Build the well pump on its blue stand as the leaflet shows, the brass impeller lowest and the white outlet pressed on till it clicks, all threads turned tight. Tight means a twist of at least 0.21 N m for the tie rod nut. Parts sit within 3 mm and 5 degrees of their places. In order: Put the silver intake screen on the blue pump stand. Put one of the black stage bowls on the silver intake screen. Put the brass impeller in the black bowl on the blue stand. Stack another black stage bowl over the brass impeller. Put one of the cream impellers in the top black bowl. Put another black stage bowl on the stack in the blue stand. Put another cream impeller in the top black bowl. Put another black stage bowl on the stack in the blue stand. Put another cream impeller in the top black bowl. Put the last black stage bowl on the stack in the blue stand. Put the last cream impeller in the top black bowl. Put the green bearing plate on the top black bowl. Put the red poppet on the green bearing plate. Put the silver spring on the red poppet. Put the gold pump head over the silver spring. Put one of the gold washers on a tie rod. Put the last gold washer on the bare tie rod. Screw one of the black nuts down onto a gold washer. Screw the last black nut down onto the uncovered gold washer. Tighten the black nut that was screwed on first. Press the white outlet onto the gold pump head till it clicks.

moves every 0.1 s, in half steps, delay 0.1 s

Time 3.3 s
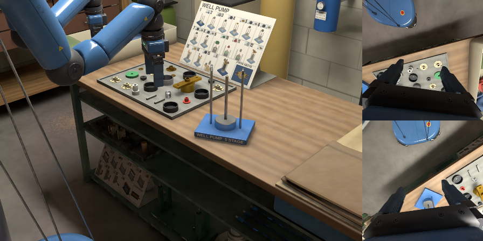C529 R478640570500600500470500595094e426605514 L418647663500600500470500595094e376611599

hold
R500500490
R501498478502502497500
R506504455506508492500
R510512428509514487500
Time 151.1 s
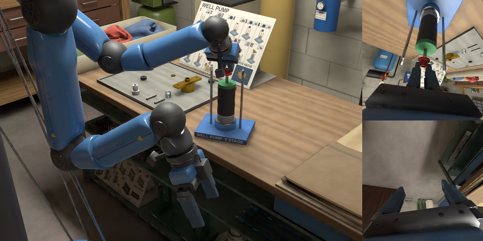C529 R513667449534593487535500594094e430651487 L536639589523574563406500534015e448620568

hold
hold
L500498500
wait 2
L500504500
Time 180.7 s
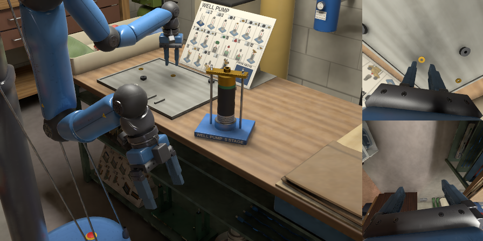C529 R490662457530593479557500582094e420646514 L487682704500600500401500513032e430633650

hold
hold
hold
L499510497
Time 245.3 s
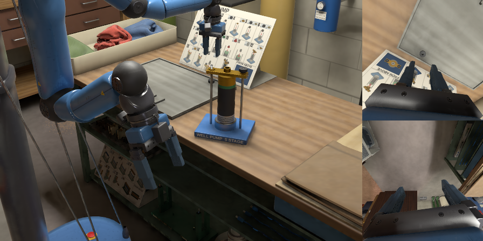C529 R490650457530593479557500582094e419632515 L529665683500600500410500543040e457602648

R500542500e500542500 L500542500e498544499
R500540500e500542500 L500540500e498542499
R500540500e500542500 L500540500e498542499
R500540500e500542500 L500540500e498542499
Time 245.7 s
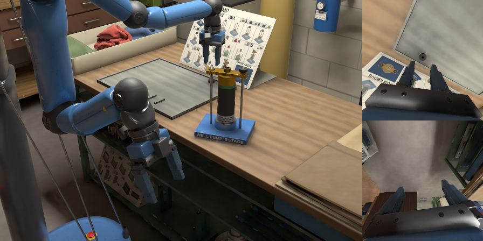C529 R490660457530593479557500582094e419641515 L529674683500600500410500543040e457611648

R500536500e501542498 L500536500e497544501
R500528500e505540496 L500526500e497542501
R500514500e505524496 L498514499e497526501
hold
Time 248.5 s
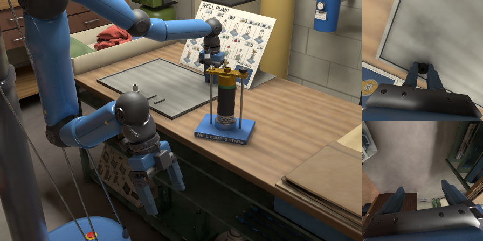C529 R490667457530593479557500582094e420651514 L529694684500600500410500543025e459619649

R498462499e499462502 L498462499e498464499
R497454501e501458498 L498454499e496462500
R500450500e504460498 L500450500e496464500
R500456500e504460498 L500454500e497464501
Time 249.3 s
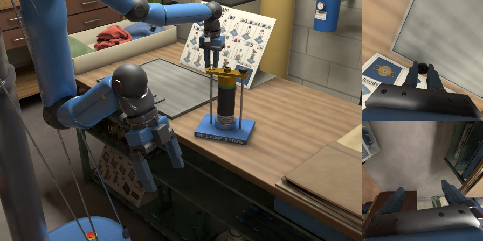C529 R490649457530593479557500582094e420636514 L529677684500600500410500543025e458604648

R500464500e499462502 L500464500e497462501
R500462500e500460500 L500462500e497462501
R500462500e499460502 L500462500e497462501
R500460500e500460500 L500462500e497462501
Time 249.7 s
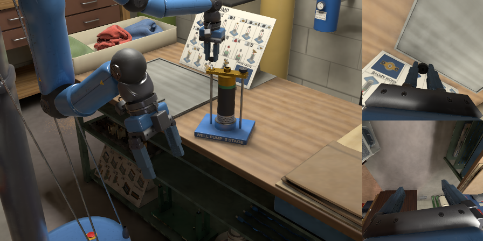C529 R490640457530593479557500582094e420625514 L529667684500600500410500543025e458593649

R500462500e500460500 L500462500e497462501
R498464499e499460502 L500462500e498462499
R498464499e499460502 L498464499e500462500
R500470500e495460504 L498470499e500460500
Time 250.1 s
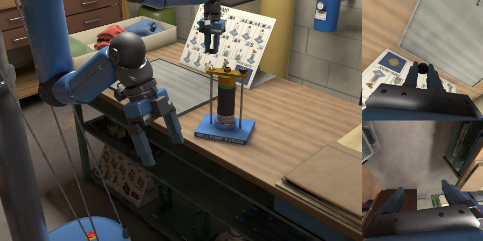C529 R490633457530593479557500582094e420619514 L529660684500600500410500543025e458587649

R500482500e495470504 L500482500e502468501
Re496486502 Le502484501
hold
hold
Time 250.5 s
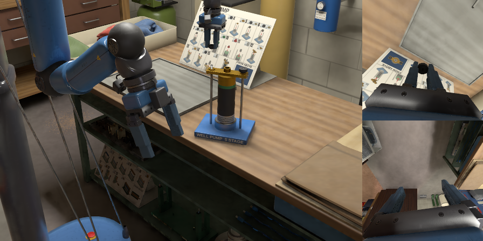C529 R490629457530593479557500582094e420613515 L528656683500600500410500543025e459580649

hold
hold
L499490487
L498484470498496499500
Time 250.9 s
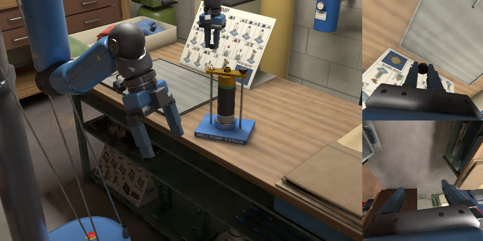C529 R490629457530593479557500582094e420613515 L529656683500600500410500543025e459580649

L494478442498488499500
L494472419498482499500
L495472402496474500500
L495472395494466499500
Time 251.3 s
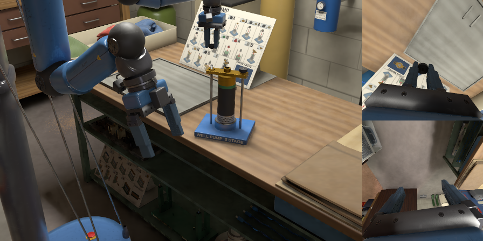C529 R490629457530593479557500582094e420613515 L528651669501600499406501533025e454588642

L495472395494464499500
L495474400496464500500
L493474401497464498500
L492474403495462497500
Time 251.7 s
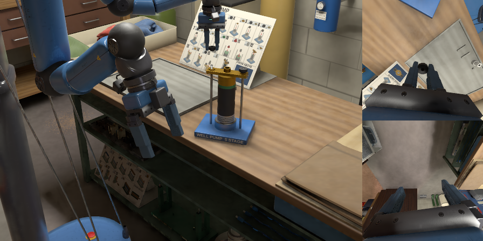C529 R490629457530593479557500582094e420613515 L527645647503600497400503506025e448595631

L494476404495462497500
L496476405495464497500
L496480405494464494500
L499482405494464494500
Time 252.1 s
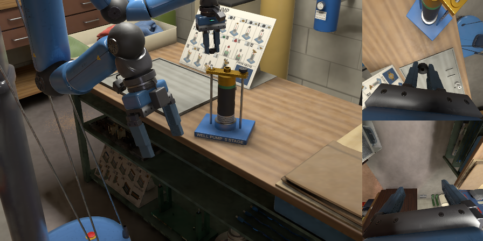C529 R490629457530593479557500582094e420613515 L525639626507600495403506478025e444599623

L496480401498464499500
L495476400502464504500
L493478406504468509500
L489484415505472515500
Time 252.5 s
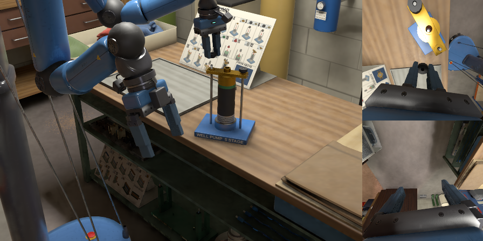C529 R490628457530593479557500582094e420613515 L524635604508600497412506453025e443600614

L492496438503482514500
L496506462502490508500
L498506485
hold
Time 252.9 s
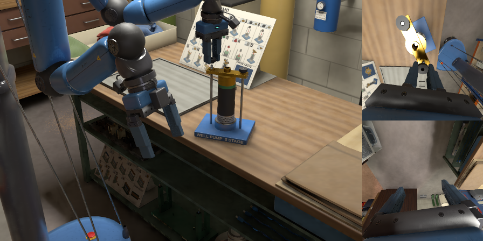C529 R490629457530593479557500582094e420613515 L523635592500600500418500443025e447597608

hold
hold
L499502497
L500506496
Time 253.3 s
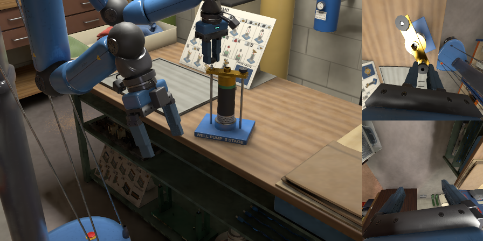C529 R490628457530593479557500582094e420613515 L523635592501600500418500443025e447597608

L499510497
L500512500
L500512500
L500510500
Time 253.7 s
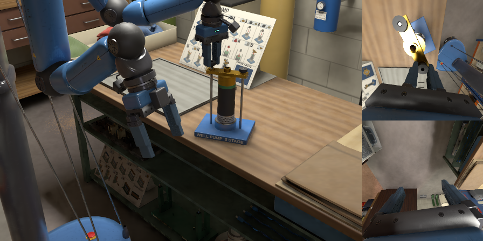C529 R490629457530593479557500582094e420613515 L523637591500600500418500443025e447597607

L500506500
hold
hold
L500502500500546500500
L500502500500590500500
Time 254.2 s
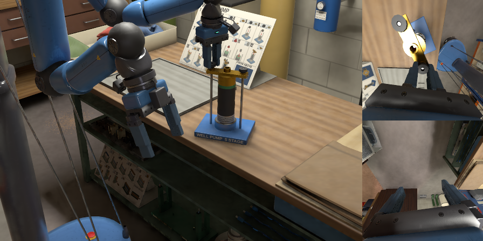C529 R490629457530593479557500582094e420613515 L523638592500600500416500446025e446597607

L500502500500606500500
L500502500500608500500
L498502499502610501500
L498502499502610501500
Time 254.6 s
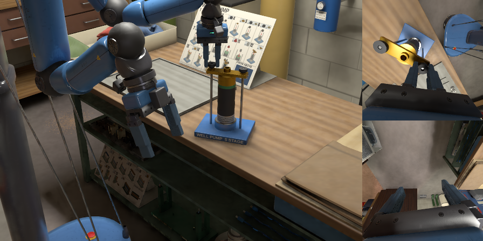C529 R490629457530593479557500582094e420613515 L523638592500600500401501512025e446597608

L498502499500610500500
L497502501500608500500
L497502501502608501500
L497502501502608501500
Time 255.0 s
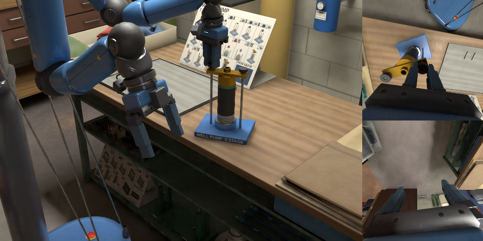C529 R490629457530593479557500582094e420613515 L523638592501600500441500580025e446597607

L497502501500610500500
L497502501502610501500
L497502501502608501500
L497502501502608501500
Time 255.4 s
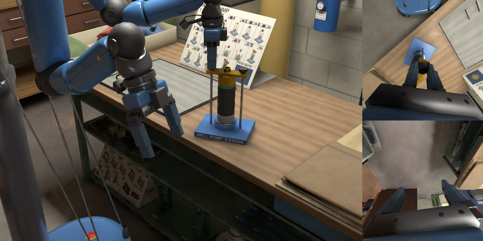C529 R490629457530593479557500582094e420613514 L523638591501600500518500598025e446597607

L497502501502610501500
L497502501502610501500
L499502502502608501500
L499502502502608501500
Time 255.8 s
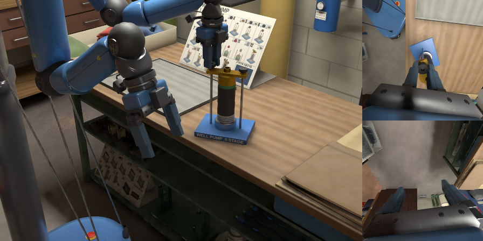C529 R490629457530593479557500582094e420613514 L523638591500600500584500555025e446597607

L499502502500608500500
L499502502500608500500
L499502502502608501500
L499502502500608500500
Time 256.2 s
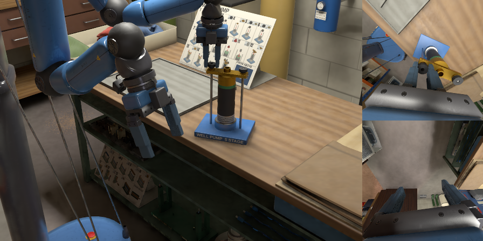C529 R490629457530593479557500582094e420613514 L523638591500600500597500477025e447597608

L499502502500608500500
L499502502501608498500
L499502502500608500500
L499502502500600500510
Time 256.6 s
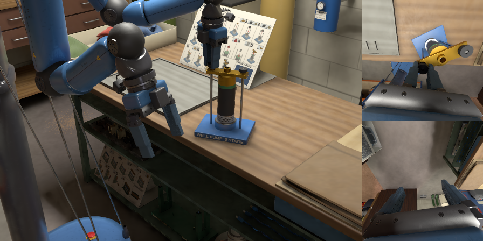C529 R490629457530593479557500582094e420613515 L523638591500600500540500408025e447597607

L499502502500560500500
L500502500500510500500
L500502500500454500500
L499502502500412500500
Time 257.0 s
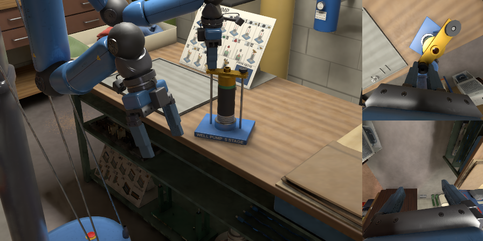C529 R490629457530593479557500582094e420613515 L523638591500600500507500400028e447597607

L500500500500394500500
L500498500500390500500
L500498500500392500500
L500498500500392500500
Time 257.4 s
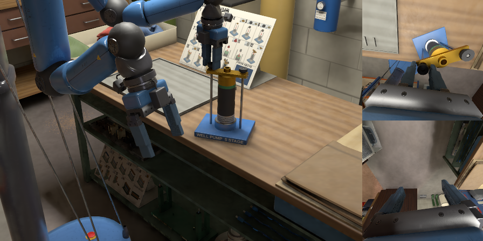C529 R490628457530593479557500582094e420613515 L523639592500600500572500431035e446597608

L500500500500390500500
L500500500500390500500
L500500500500390500500
L498500499500392500500
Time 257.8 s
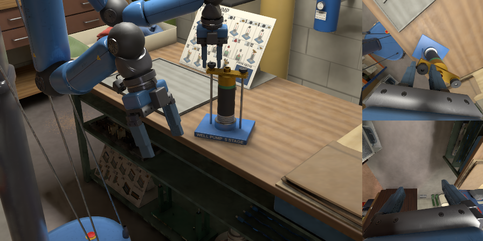C529 R490628457530593479557500582094e420613514 L523639592500600500600500506035e446597608

L498498499500392500500
L500498500500390500500
L500500500500390500500
L500500500500392500500
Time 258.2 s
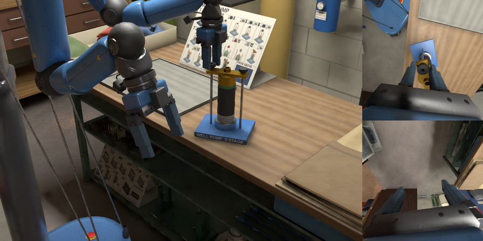C529 R490629457530593479557500582094e420613514 L523639591500600500563500578035e446597607

L500500500500392500500
L500500500500390500500
L499500502500390500500
L499498502500392500500
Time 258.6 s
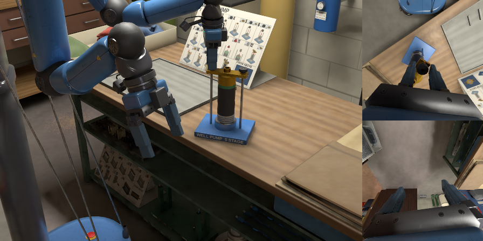C529 R490629457530593479557500582094e420613514 L523639591500600500476500597035e446597607

L500498500500392500500
L500500500498390499500
L500500500498390499500
L500500500500390500500
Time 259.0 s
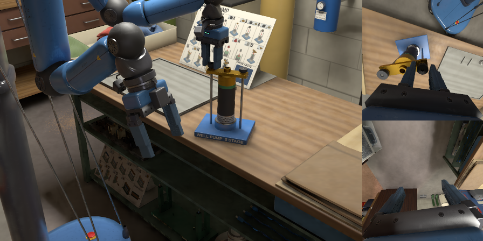C529 R490629457530593479557500582094e420613514 L523639592500600500418500557035e447597607

L500498500500392500500
L498500499500392500500
L498500499500390500500
L500500500500390500500
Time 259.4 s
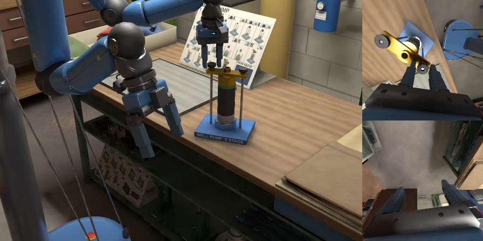C529 R490629457530593479557500582094e420613514 L523639592500600500402500478035e446597607

L500498500500392500500
L500498500500400500500
L500500500500438500500
L500500500500478500500
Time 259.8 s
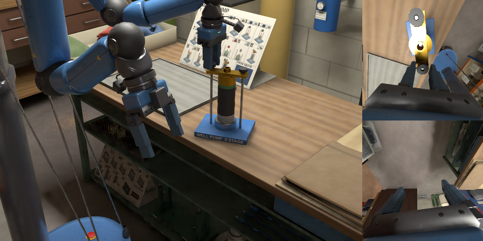C529 R490629457530593479557500582094e420613514 L523639591500600500448500415035e447597607

hold
L499500502500500500484
hold
hold
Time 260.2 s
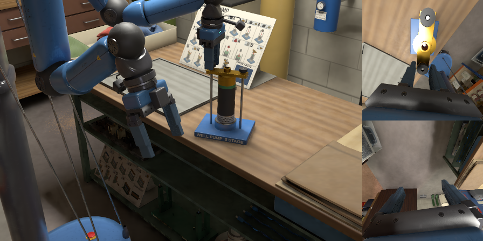C529 R490629457530593479557500582094e420613514 L523639592500600500457500410035e447597608

hold
hold
L500498500
hold
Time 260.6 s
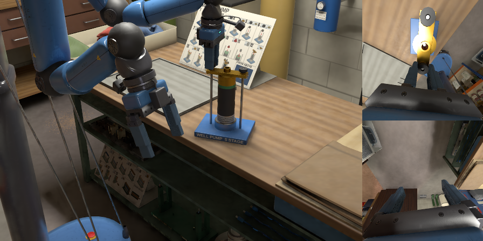C529 R490629457530593479557500582094e420613514 L523639592500600500457500410027e447597608

L500498500500500500492
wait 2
L500498500501546498500
L500498500500592500500
L500498500500608500500
L500498500500608500500
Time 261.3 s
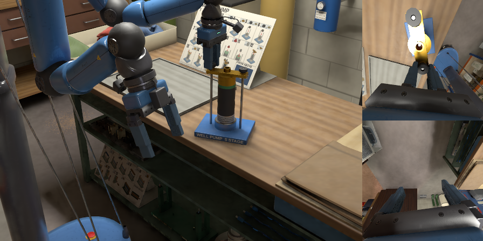C529 R490628457530593479557500582094e420613515 L523639592500600500422500437027e446597608

L500498500500610500500
L500498500500610500500
L498498499500610500500
L498498499500610500500
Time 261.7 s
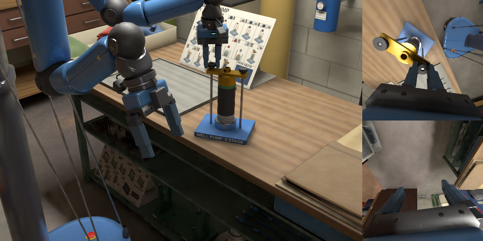C529 R490629457530593479557500582094e420613515 L523639592500600500401500515027e446597607

L498498499500610500500
L498498499500610500500
L498498499500608500500
L498498499500608500500
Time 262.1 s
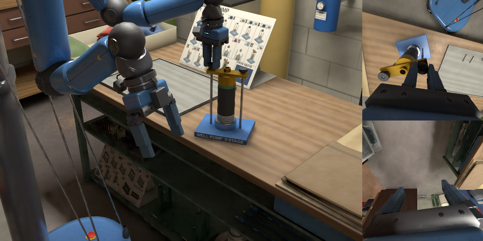C529 R490629457530593479557500582094e420613515 L523639592500600500444500583027e446597607

L497498501500610500500
L497498501500610500500
L497498501500610500500
L497498501500610500500
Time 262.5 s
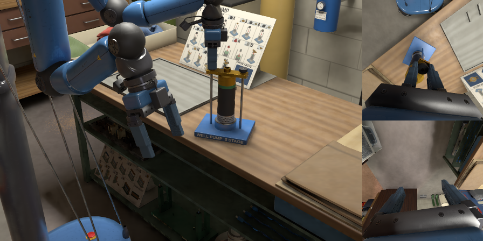C529 R490629457530593479557500582094e420613514 L523639591500600500523500597027e446597607

L497498501500610500500
L497498501500608500500
L497498501502608501500
L499498502502610501500
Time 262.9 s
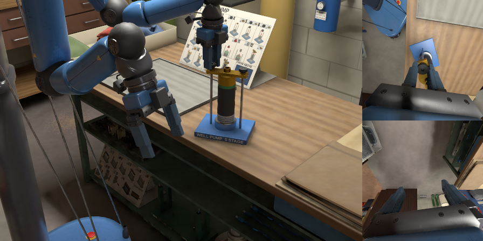C529 R490629457530593479557500582094e420613514 L523639591500600500582500558027e446597607

L499498502500610500500
L499498502500608500500
L499498502500610500500
L499498502500610500500
